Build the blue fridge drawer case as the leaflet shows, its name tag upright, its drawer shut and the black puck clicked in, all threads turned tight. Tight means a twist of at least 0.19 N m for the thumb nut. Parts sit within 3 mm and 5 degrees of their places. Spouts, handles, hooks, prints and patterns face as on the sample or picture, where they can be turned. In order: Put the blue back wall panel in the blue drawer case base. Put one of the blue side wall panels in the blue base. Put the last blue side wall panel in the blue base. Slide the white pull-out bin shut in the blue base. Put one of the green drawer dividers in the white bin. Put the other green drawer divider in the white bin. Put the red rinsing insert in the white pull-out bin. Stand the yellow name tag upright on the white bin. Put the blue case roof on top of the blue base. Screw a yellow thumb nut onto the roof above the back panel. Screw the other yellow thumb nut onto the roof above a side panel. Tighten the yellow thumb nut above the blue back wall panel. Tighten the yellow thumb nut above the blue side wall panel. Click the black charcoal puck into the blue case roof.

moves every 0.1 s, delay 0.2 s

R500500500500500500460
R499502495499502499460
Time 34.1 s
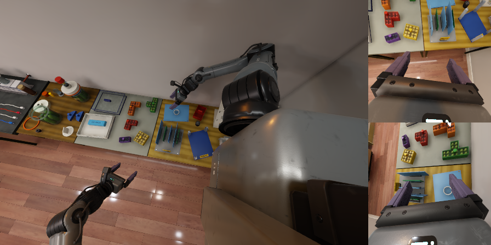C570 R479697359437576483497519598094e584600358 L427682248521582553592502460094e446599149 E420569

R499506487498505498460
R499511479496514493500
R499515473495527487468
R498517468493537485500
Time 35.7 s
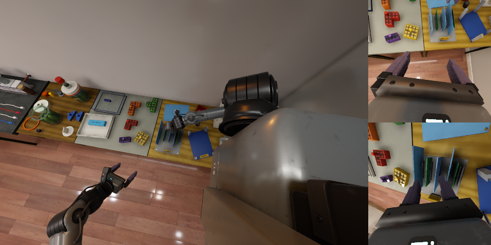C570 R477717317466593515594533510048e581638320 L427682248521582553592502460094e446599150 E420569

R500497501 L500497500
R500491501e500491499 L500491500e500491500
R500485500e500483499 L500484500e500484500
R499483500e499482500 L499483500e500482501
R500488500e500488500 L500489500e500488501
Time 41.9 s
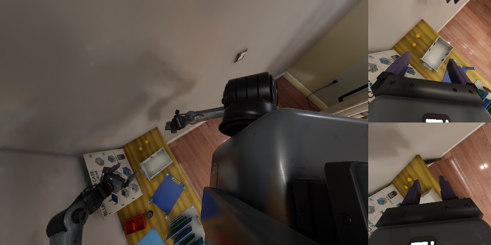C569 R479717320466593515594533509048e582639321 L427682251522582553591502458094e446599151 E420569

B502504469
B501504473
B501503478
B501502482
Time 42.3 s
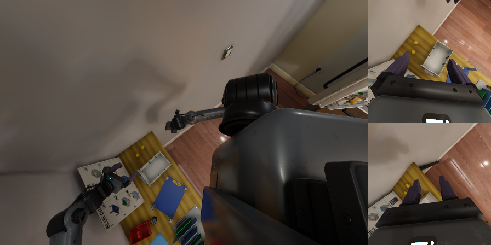C570 R477714319466593516594533508048e581635319 L425679251523582553591502458094e442596151 E420569

B501502486
B500501491
B500500496
hold
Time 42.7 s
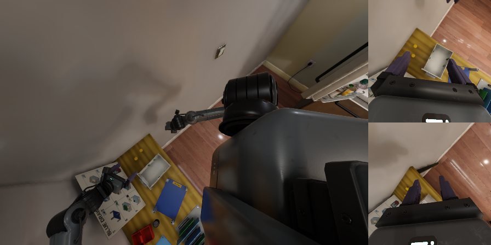C570 R477714319466593515594533509048e581635319 L425679250522582553591502459094e442596151 E420569

hold
hold
hold
hold
E508500
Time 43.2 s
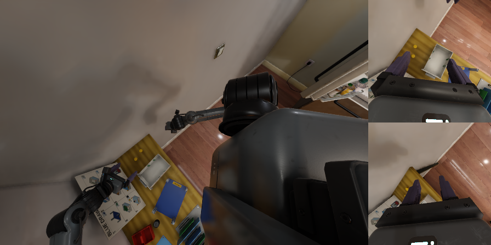C570 R477714319466593515594533509048e581635319 L425679250522582553591502459094e442596151 E420569

E528500
E558500
E589499
E617499
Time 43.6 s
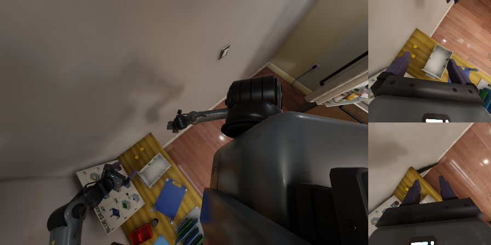C570 R480714320467593517594533505048e584635316 L426679253524582552589502455094e439596154 E422569

E638499
E650499
E653499
E646500
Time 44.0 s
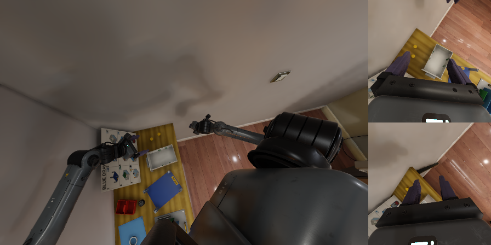C569 R519715320477593530587533463048e611636271 L441680284545582536560502420094e409597189 E453569

E629500
E604500
E572499
hold
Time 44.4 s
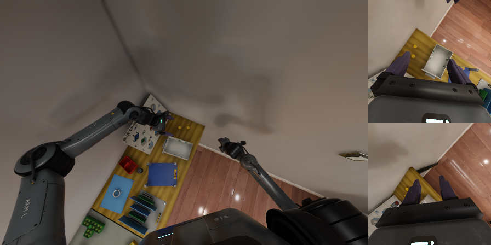C569 R568715294500593537548533419048e612637199 L484680311557582502501502400094e401597254 E489569

hold
hold
hold
hold
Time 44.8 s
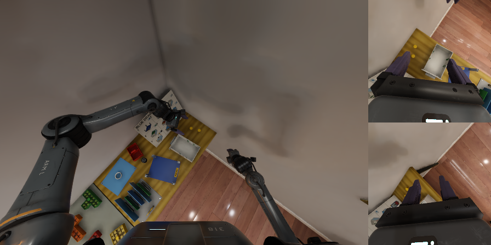C570 R577719269508593536528533410048e599640167 L499684305556582489478502402094e406601268 E500569

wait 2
L494503491500499501460
L487507480499497502460
L479513467497490505460
L473518459496481508500
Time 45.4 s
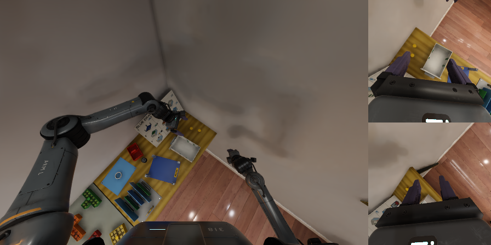C570 R577719269508593537528533410048e598640166 L499685304556582489478502402094e405601268 E500569

L468520454497472509460
L467519453500466509460
L467519454503463508465
L467519455505461506500
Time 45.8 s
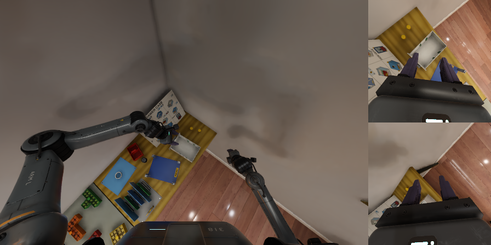C570 R577719268508593536528533410048e598640166 L485693284547588503513497401048e390606257 E500569

L466519454504460503500
L466518453502461501500
L468516457500465500500
L471515462499469499500
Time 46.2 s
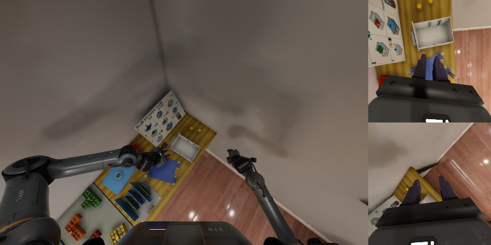C570 R577719268508593536528533410048e598640166 L471701263530591531567503425020e377612236 E500569

L475514466499472499500e496508478
L478512469500475499500
L479511472501476498500
L478512471501476498500e509523477
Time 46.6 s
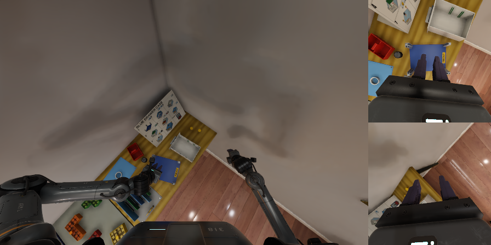C570 R577719268508593536527533410048e599640166 L459707245514591539593501463020e371616221 E500569

L474514464500471499500e513528470
L468518455498465499500e515526467
L466519450497463499500e511520457
L465520449496463501500e507513445
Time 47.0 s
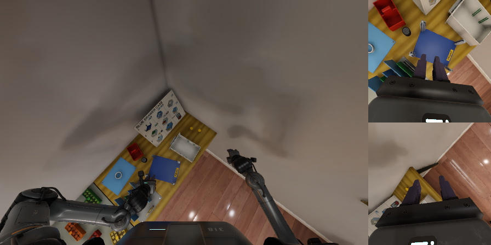C570 R577719268508593536528533410048e599640166 L448713229499592540600499505020e375625211 E500569

L465521448497464502500e507507440
L465522450499465503500e509502441
L465526457502469504500e508498449
L467531466505476503500e507497467
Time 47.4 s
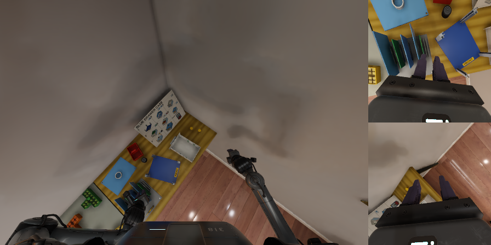C570 R577719268508593536528533410048e599640166 L433722205478593529582501557020e378630189 E500569

L475530481505486502500
L485524495502494501500
L493514501
hold
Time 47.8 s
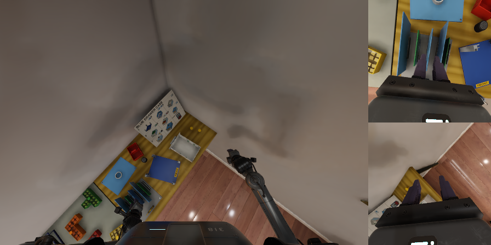C570 R577719268508593536527533410048e599640166 L421735193466591526561500579020e381630174 E500569

L499500500500500500500
L500500500
L500501500
L498508503
L495517507
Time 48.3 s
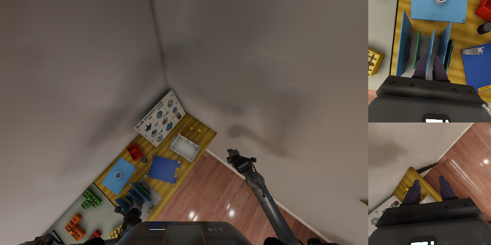C570 R577719268508593536527533410048e599640166 L420737193466591525560500580020e382630174 E500569

L493522508
L493521506500501499480
L495514504
L497506502500500500500
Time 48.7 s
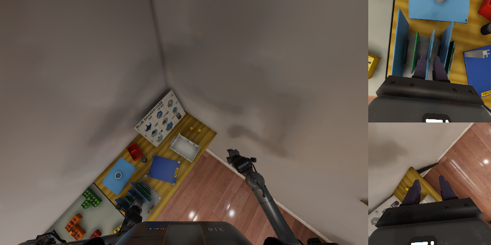C570 R577719268508593536528533410048e599640166 L417744195466590525560500580020e382631175 E500569

L500502501
hold
hold
hold
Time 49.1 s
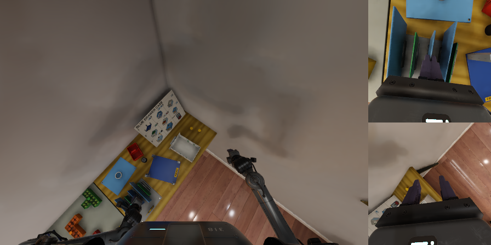C570 R577719268508593536528533410048e599640166 L416748196466591526560500580003e383631175 E500569

hold
L500492500
L500481501
L500468501500505499500
L502458503499511498500
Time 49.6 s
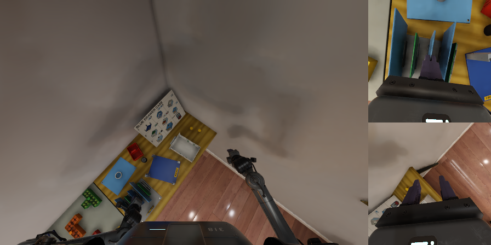C570 R577719268508593536528533410048e599640166 L416745196466591525560500580002e382631176 E500569

L504452509499519499500
L508452519499525499500
L513462533499528498500
L517474545500529499500
